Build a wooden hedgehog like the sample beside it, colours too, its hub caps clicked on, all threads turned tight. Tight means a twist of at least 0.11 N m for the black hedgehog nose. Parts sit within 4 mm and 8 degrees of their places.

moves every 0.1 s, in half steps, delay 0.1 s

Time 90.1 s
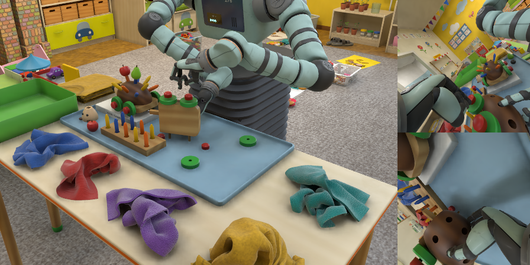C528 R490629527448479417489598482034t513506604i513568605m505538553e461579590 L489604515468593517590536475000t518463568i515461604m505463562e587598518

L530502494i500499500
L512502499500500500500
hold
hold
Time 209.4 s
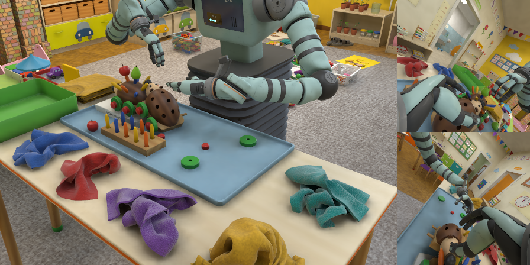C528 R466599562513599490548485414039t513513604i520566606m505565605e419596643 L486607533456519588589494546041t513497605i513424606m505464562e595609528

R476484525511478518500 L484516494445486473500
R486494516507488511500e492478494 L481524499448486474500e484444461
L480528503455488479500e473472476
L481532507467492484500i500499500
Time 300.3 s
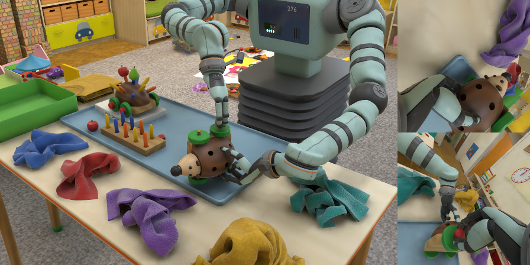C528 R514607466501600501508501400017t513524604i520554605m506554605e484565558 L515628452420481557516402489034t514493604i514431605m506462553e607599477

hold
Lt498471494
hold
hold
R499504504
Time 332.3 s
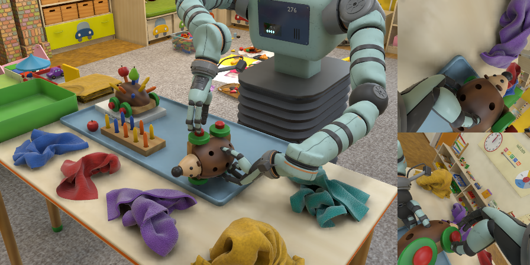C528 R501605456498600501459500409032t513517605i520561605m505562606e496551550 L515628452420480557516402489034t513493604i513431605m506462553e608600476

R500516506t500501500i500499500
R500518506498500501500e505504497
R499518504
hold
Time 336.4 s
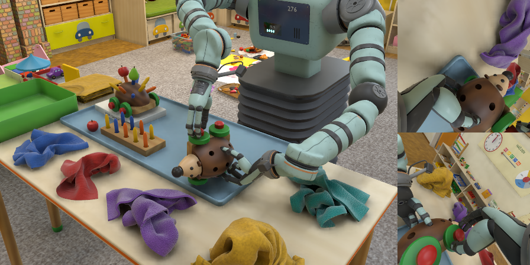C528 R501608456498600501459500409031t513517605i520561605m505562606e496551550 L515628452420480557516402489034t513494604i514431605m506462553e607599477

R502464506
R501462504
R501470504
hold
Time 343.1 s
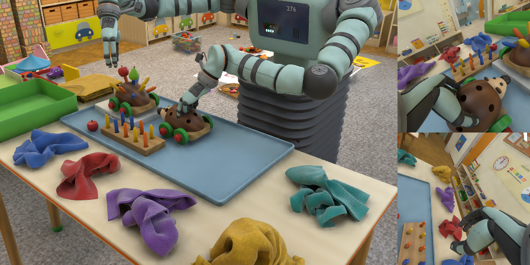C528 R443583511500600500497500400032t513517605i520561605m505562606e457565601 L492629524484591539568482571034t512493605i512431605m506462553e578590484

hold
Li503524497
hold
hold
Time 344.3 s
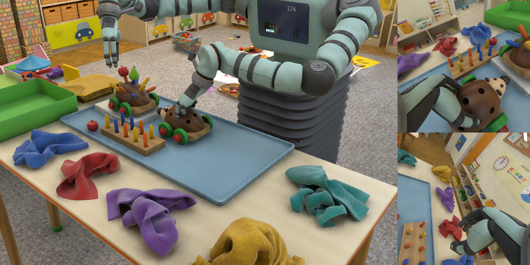C528 R443583511500600500497500400032t513517605i520561605m505562606e457565601 L491628524496584554563461567036t512495605i513430606m506462553e576588484

L497488490510500491500
L499486488505500497500m500500503
L499488488t500499500
L499490490
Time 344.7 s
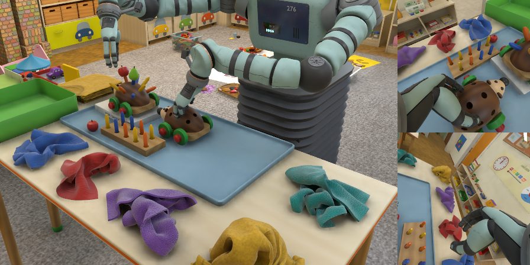C528 R443583511500600500497500400032t513517605i520561605m505562606e457565601 L490625522502579561560450563034t513493605i513429606m506464560e574585485

L500490492
L498494494
Li500501500
hold
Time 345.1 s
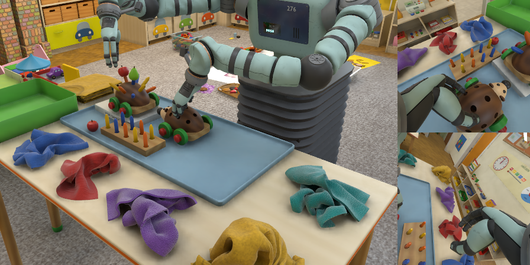C528 R443583511500600500497500400032t513517605i520561605m505562606e457565601 L489623520502579561560450563034t513492605i513429606m506464562e574584484

hold
L501494498496500501500t500501500i500499500
L500486494492500502500
L496476485482502501500
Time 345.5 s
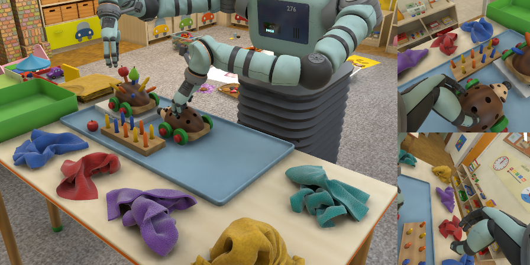C528 R443583511500600500497500400032t513517605i520561605m505562606e457565601 L489622519502580560560451564034t513493605i513429606m506464562e574583484

L490468471469504502500
L484460461455506503500
L479456452443506503500
L479460452443506503500
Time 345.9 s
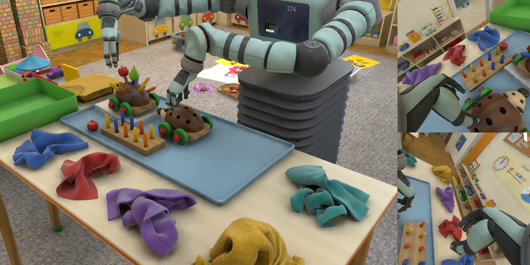C528 R443583511500600500497500400032t513517605i520561605m505562606e457565601 L486615511502593536563471572034t513493605i513428606m506464562e570575484

L483466457449506503500
L488476468462504504500
L494486479476502502500
L499494490488500501500
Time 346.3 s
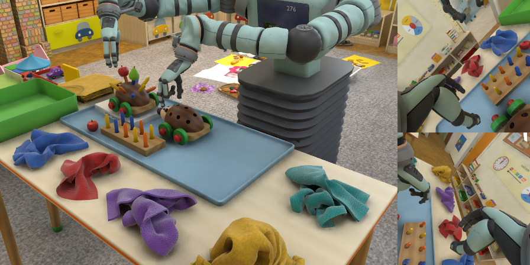C528 R443583511500600500497500400032t513517605i520561605m505562606e457565601 L481608502500600503566497575034t513493605i513428606m506464562e566567486

hold
hold
hold
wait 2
B500493500
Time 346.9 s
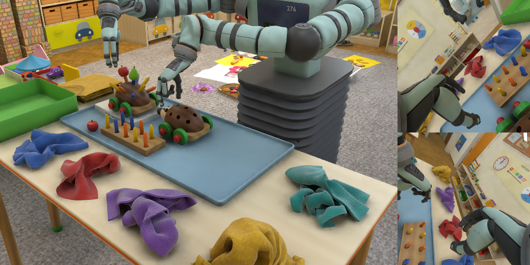C528 R443583511500600500497500400032t513517605i520561605m505562606e457565601 L481608501500600500566500575034t513493605i513428606m506464562e565566487

B500480500
B500465501
B499454501
B499446501
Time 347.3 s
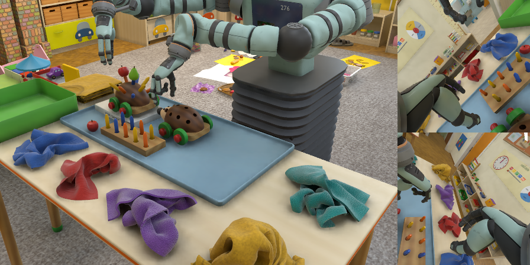C528 R436583517500600501497501400032t513517605i520561605m505562606e451565607 L474608507500600501566500575034t513493605i513428606m506464562e559566492

B500441501
B500441501
B499445501
B499452501
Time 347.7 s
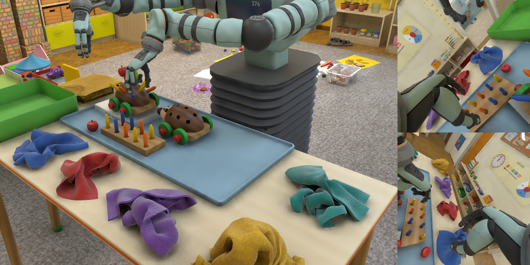C528 R416583535501600500497500400032t513517605i520561605m505562606e432565623 L454608525500600500565500576034t513493605i513428606m506464562e541566509

B500462500
B500474500
B500489500
hold
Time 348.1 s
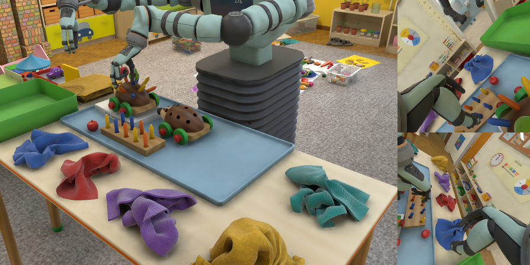C528 R405583545501600500498500400032t513517605i520561605m505562606e420565634 L443608535501600500565500576034t513493605i513428606m506464562e529566520

hold
hold
hold
hold
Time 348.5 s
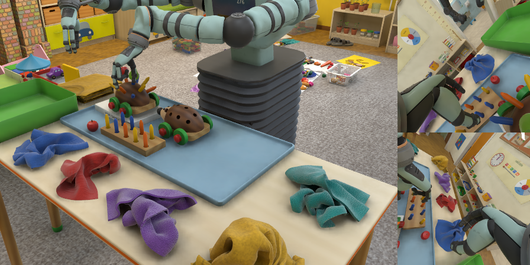C528 R407583543500600500498500400032t513517605i520561605m505562606e419565634 L445608533500600500565500576034t513493605i513428606m506464562e528566520

hold
hold
hold
hold
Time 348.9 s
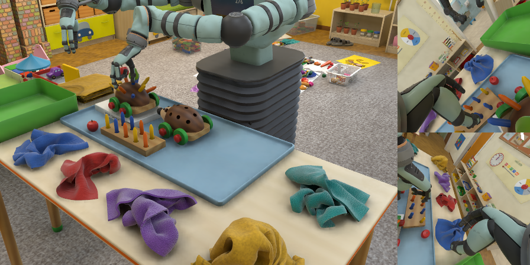C528 R406583544500600500498500400032t513517605i520561605m505562606e419565634 L444608534500600500565500576034t513493605i513428606m506464562e528566520

hold
Lt500502500i500498500m499500503
Lt500507500i502492500m499496517
Lt500513500i505487500m499484534
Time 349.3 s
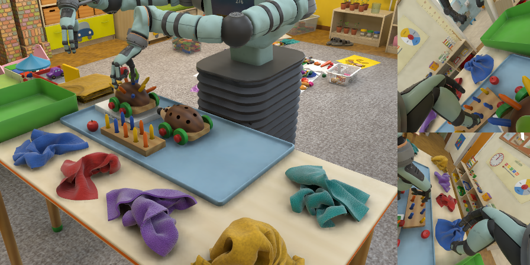C528 R406583544500600500498500400032t513517605i520561605m505562606e419565634 L444608534500600500565500576036t513494605i513427606m505464564e528566520

Lt500515499i505488500m500458538
Lt500511498i505492499m500451525
Li503495499m501466509
Lm501481500
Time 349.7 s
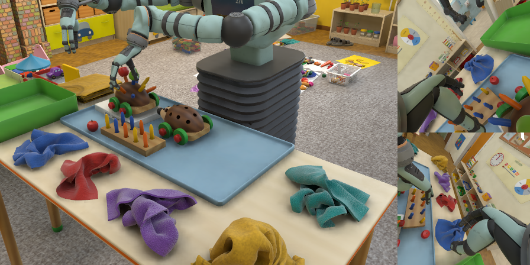C528 R406583544500600500498500400032t513517605i520561605m505562606e419565634 L444608534500600500565500576079t513509604i519414605m504422606e528566520

hold
hold
Lm500499500
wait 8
L509500494500504500500t500492501i500506501m500503500
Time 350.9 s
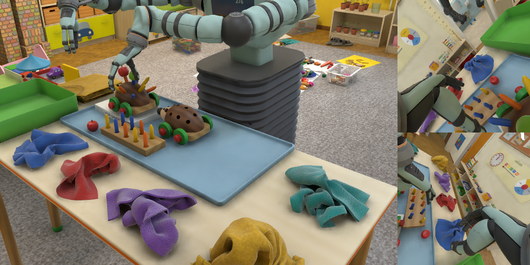C528 R406583544500600500498500400032t513517605i520561605m505562606e419565634 L444608534500600500565500576081t513511603i520411604m505410605e528566520

L519502485500510500500t500486501i500511501m500508500
L533506469500520500500t500484501i500514501m500512500
L546510453500528500500t500486500i500512500m500512500
L559516435501538502500t500487500i500511500m500512500
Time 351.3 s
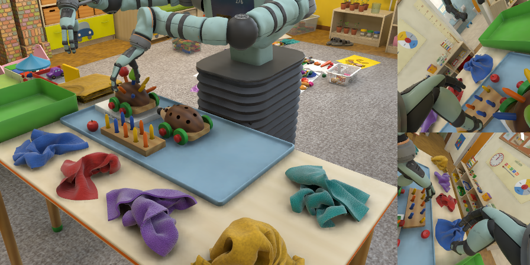C528 R406583544500600500498500400032t513517605i520561605m505562606e419565634 L447608530500600500571500570066t513498604i520422605m505418605e533567516

L570524426501546502500t500487500i500511500m500512500
L566530429500544500500t500494500i500512500m500512500
L557536442500536500500t500496500i500507500m500512500
L541536458500526500500t500497500i500505500m500505500
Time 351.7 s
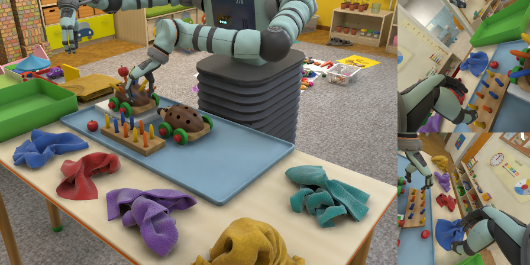C528 R406583544500600500498500400032t513517605i520561605m505562606e419565634 L461613515500600500589500545038t513484604i520436606m505433605e554572505

L526534474499516498500i500503500m500505500
L513530488499508498500t500497500
L503522497i500503499m500503499
L501512502t501490498i500506499m500506498
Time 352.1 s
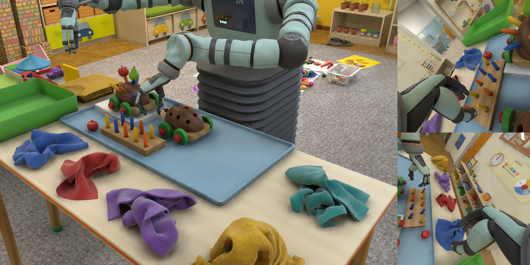C528 R406583544500600500498500400032t513517605i520561605m505562606e419565634 L467620509500600500595500532029t513482604i520441606m505440605e562576503

Lt500499500i500501500m500501500
Li500498501m500499501
hold
Li500498500
hold
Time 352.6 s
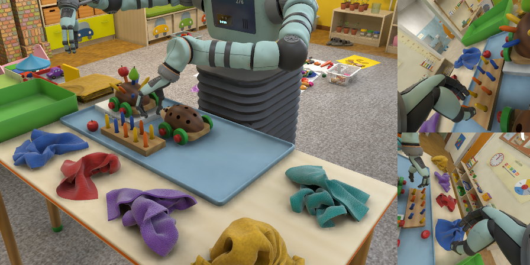C528 R406583544500600500498500400032t513517605i520561605m505562606e419565634 L467621509500600500595500532025t513480604i520442606m505442605e562577503

hold
L502510499
L502520499
L500534500
L500544500
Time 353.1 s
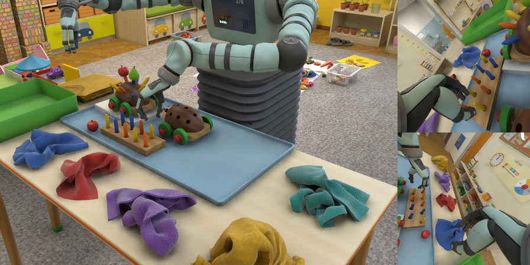C528 R406583544500600500498500400032t513517605i520561605m505562606e419565634 L466624508500600500595500532026t513480604i520441605m505442605e562578503

L500546500
L502542501
L502530501
L501518502
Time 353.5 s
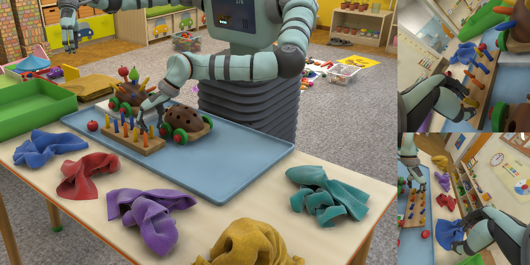C528 R406583544500600500498500400032t513517605i520561605m505562606e419565634 L466634508500600500595500532026t513480604i520441605m505442605e562584505

L502510501
hold
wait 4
L501500502
hold
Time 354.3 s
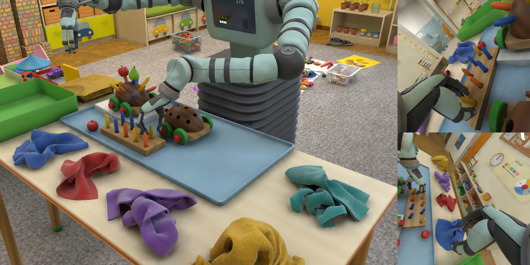C528 R406583544500600500498500400032t513517605i520561605m505562606e419565634 L466635508500600500595500532026t513480604i520441605m505442605e562585505

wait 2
Lt500495500i500505500m500505500
hold
Lt500495500i500505500m500506500
Lt500496500i500505500m500506500
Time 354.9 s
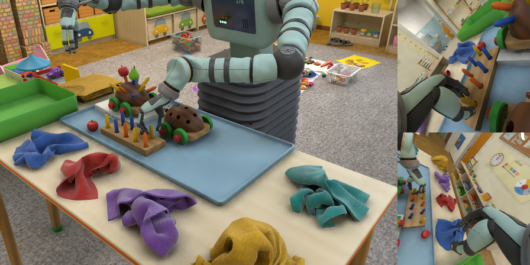C528 R406583544500600500498500400032t513517605i520561605m505562606e419565634 L466635508500600500595500532019t513477604i520445605m505445606e562585505

Lt500496500i500505500m500506500
Lt500496500i500505500
Lt500496500i500504500
Lt500499500i500501500
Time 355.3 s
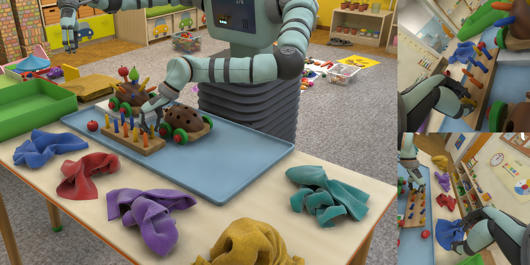C528 R406583544500600500498500400032t513517605i520561605m505562606e419565634 L466635508500600500595500532009t513472604i520450606m505452606e562585505

Lt500496499i500502499m500503499
Lm500503498
L502496501t500494499i499504499m500504499
L502488501t500496499m500503499
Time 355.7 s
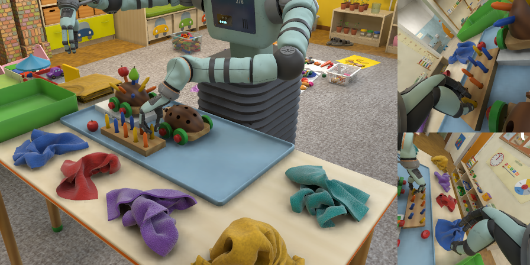C528 R406583544500600500498500400032t513517605i520561605m505562606e419565634 L466635508500600500595500532006t513471604i520451605m505453605e562585505

L502476501i499503499m500502500
L501464502502500499500
L501446502503502495500
L499428504505502486500
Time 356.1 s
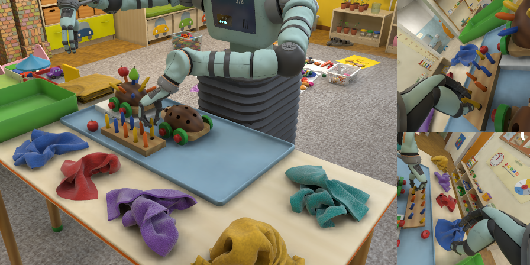C528 R406583544500600500498500400032t513517605i520561605m505562606e419565634 L466628508501600501595499532006t513471605i520452605m505454606e562582504

L499412511510504475500
L497402519517506461500
L495416528522510449500t501495498m500502499
L493450535525512444500t501494498
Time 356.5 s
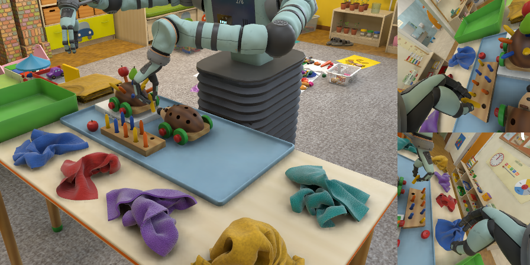C528 R406583544500600500498500400032t513517605i520561605m505562606e419565634 L466609511524597509593475527006t513471605i520452605m505454606e553567504

L493494535523512444500
L498540532521510447500i500503499
L508566523518508458500
L516570512511506472500
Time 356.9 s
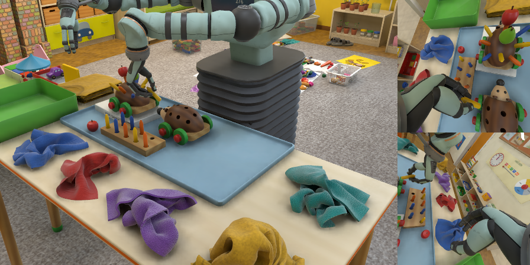C528 R406583544500600500498500400032t513517605i520561605m505562606e419565634 L466610519561576521576436512005t513471604i520452605m505454605e533560516

L520556507506502484500
L520534507
L516518506t500497499
hold
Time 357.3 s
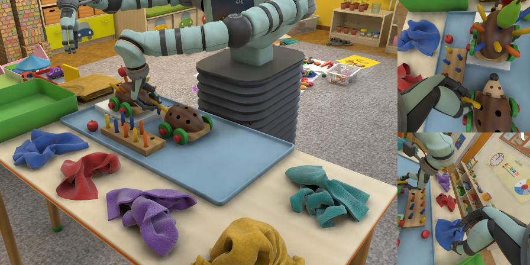C528 R406583544500600500498500400032t513517605i520561605m505562606e419565634 L469620520569568523569428508005t513470604i520452605m505454605e528567521

L504502501
Lm500501499
hold
hold
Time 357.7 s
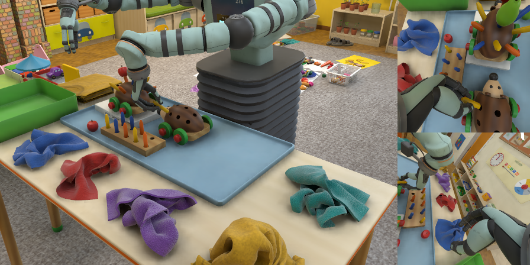C528 R406583544500600500498500400032t513517605i520561605m505562606e419565634 L470620521569569523569428508005t513471604i520452605m505454605e529567520

hold
hold
L504500499
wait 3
L508506500502500499500
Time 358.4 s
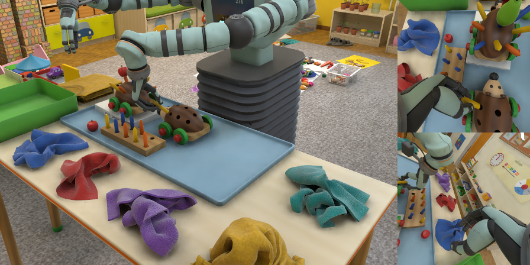C528 R406583544500600500498500400032t513517605i520561605m505562606e419565634 L470620520569569523569428508005t513471604i520452605m505454605e529567520

L510510497503498497500
L510510499
L511508503
L514508505t501496499m500501500
